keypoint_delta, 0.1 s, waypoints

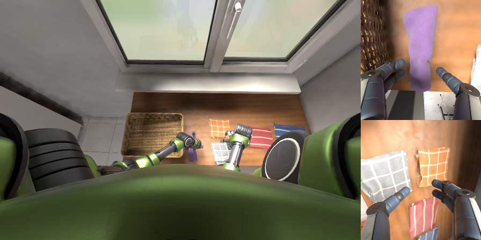R 326 912 213, 1 93 37, 0 -37 93, 44, tips 0 -31 145, 12 30 146, -12 30 146. L 92 994 172, 0 100 0, 100 0 -6, 63, tips 0 40 146, 12 -39 147, -12 -39 146. Base. Head 0 69. Camera 1054, 0 93 36, 100 0 0

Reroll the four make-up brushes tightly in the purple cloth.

R500500500498501496499498504t500500500i500501500m500500500 L498512500505500504496500498t500499500i500500500 B500500500 E497499
